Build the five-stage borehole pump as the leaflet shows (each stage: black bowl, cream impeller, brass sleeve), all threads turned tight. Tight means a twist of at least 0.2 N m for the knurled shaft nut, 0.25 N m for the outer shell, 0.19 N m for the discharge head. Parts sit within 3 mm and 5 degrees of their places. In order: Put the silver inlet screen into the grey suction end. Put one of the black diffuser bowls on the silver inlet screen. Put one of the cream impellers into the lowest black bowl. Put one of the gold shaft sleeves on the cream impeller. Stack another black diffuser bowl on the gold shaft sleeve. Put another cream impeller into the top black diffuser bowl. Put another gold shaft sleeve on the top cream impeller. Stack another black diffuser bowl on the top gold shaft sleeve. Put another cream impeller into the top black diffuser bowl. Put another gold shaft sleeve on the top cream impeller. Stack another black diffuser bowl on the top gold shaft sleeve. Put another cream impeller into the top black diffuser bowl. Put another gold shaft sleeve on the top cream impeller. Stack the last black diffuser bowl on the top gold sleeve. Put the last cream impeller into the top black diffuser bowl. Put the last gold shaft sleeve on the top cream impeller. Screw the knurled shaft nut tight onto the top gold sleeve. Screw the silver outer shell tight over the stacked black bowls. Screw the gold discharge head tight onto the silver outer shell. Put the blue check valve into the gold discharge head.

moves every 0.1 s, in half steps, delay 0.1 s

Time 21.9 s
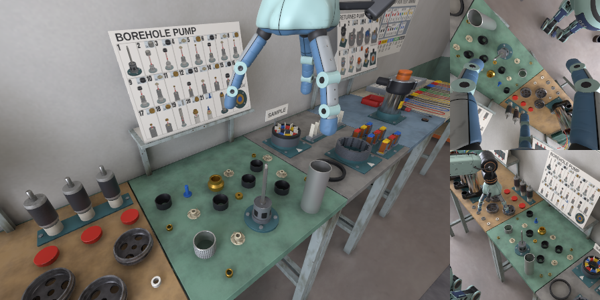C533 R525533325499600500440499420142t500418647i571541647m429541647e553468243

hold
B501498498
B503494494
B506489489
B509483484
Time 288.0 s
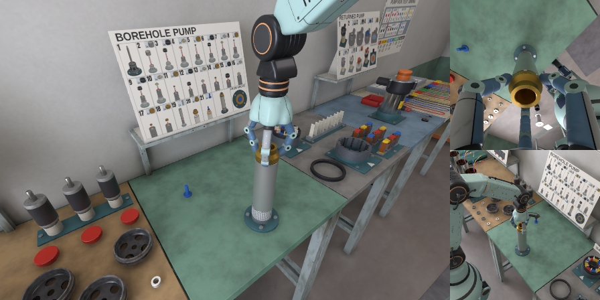C533 R527578359499600499569500428051t500467646i529519646m471518646e566469296

R502502500t500509497i487492496m514494496
Rt500503499i495497499m505498499
R502500500500494500500t500499500i501501500m499501500
R500502500500484500500t500497500i503502500m497502500
R500502500500474498500t500496500i504502500m497502500
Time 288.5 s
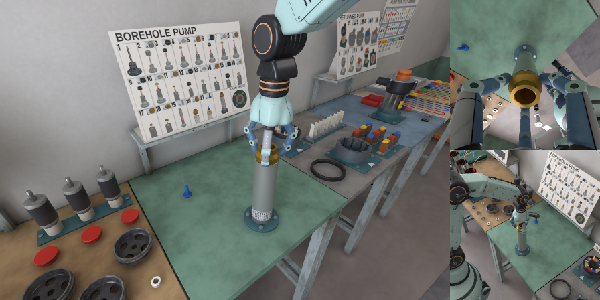C533 R527578359499600499572500430055t500465647i530520647m469518646e566469296

R500500500500460498500t500497500i503501500
R500500500500444500500t500498500i501500500
R500500500500424500500t500499500i501499500
R500500500500406500500t500499500m499500500
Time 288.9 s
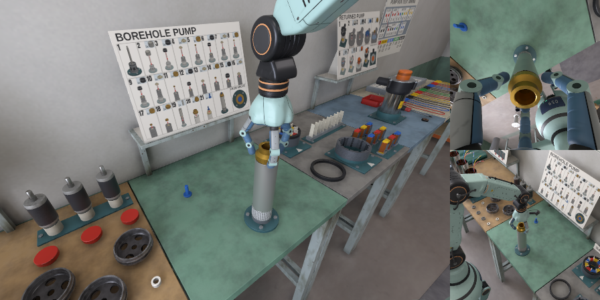C533 R527578359500600500592500461061t500462647i533521647m467520646e566469296

R500500500500400500500
R500500500500398500500
R500500500500398500500
R500500500498396500500
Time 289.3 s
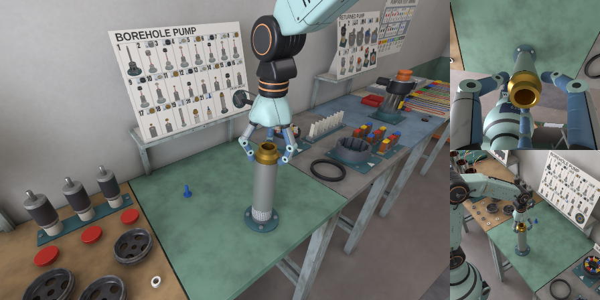C533 R527578359500600500590500545062t500461647i534520647m466520646e566469296

R500500500498398500500
R500500500500398500500
R500500500500398500500
R500500500500400500500
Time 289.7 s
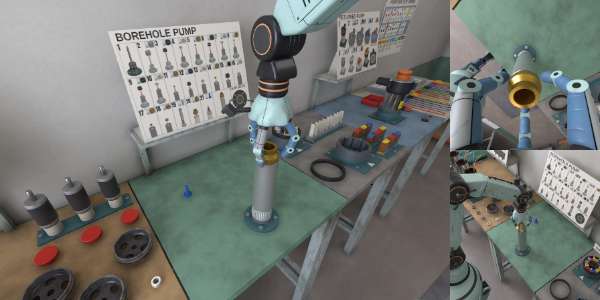C533 R527578359500600500541500591062t500461647i534520647m466520646e566469296

R500500500500398498500
R500500500500398498500
R500500500500398500500
R500500500498400500500
